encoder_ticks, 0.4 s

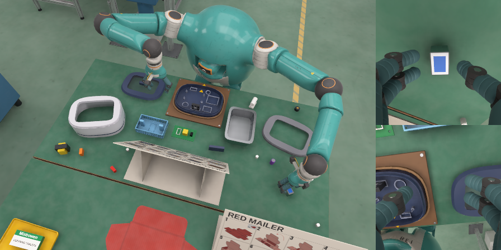R joints 129 72 -69 119 -66 97 -16, 413 -144 173, -1 0 -100, 10 -100 0, 60, tips 0 -39 146, 12 38 147, -12 38 147. L joints 125 91 -109 69 -68 79 127, 549 532 51, 0 -1 -100, -61 79 -1, 43, tips 0 31 146, 12 -29 147, -12 -29 147. Torso joints 352. Base. Camera 1038 298 1100, -47 -22 -86, -43 90 0
3511,2863,1259,3404,1300,3153,1860,60,0,-39,146,12,38,147,-12,38,147,3470,3080,806,2829,1278,2945,3492,43,0,31,146,12,-29,147,-12,-29,147,352,0,0,2048

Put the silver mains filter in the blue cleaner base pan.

3512,2862,1258,3404,1300,3153,1861,61,0,-39,146,12,39,147,-12,39,147,3461,3073,806,2811,1284,2941,3528,42,0,29,146,12,-28,147,-12,-27,147,352,0,0,2048
